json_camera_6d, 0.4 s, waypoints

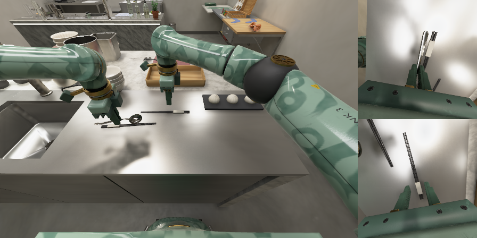R -41 -86 521, -1 66 75, 1 -75 66, 36. L -228 4 453, 0 65 76, -8 -76 65, 6. Base. Head 0 49. Camera 416, 0 -66 -75
{"right": {"position": [-0.041, -0.086, 0.521], "rotation": [-1.000, -0.012, 0.001, 0.009, -0.752, 0.660], "gripper": 0.036}, "left": {"position": [-0.228, 0.004, 0.453], "rotation": [-0.997, 0.061, -0.056, -0.083, -0.756, 0.650], "gripper": 0.006}, "base": [0.000, 0.000, 0.000], "head": [0.001, 0.852]}

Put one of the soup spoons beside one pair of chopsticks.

{"right": {"position": [-0.041, -0.059, 0.544], "rotation": [-1.000, -0.015, -0.001, 0.010, -0.756, 0.655], "gripper": 0.036}, "left": {"position": [-0.233, 0.005, 0.492], "rotation": [-0.997, 0.061, -0.055, -0.083, -0.755, 0.650], "gripper": 0.000}, "base": [0.000, 0.000, 0.001], "head": [0.002, 0.853]}
